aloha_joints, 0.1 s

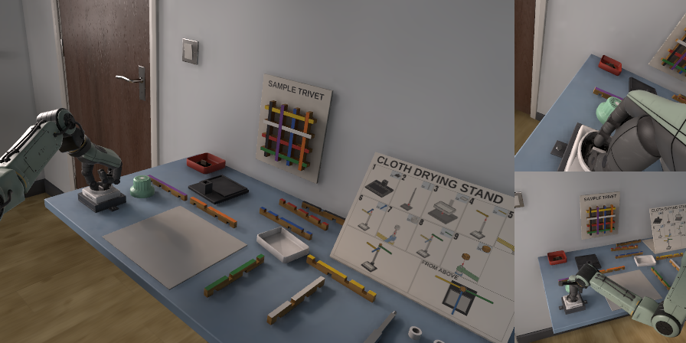R joints -37 2 101 -21 -72 52, 525 276 854, 2 19 -98, 98 -19 -1, 4, tips 19 40 148, 21 73 150, 8 53 86, -13 49 78. Torso joints 723. Base. Camera -64 -728 1421, 74 54 -40, 62 -78 9
[-0.643, 0.042, 1.771, -0.359, -1.262, 0.906, 0.03, 0.019, 0.040, 0.148, 0.021, 0.073, 0.150, 0.008, 0.053, 0.086, -0.013, 0.049, 0.078, 0.723, 0.000, 0.000, 0.000]

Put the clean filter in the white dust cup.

[-0.643, 0.046, 1.799, -0.355, -1.292, 0.895, 0.04, 0.019, 0.039, 0.149, 0.021, 0.073, 0.150, 0.008, 0.053, 0.088, -0.013, 0.049, 0.079, 0.723, 0.000, 0.000, 0.000]
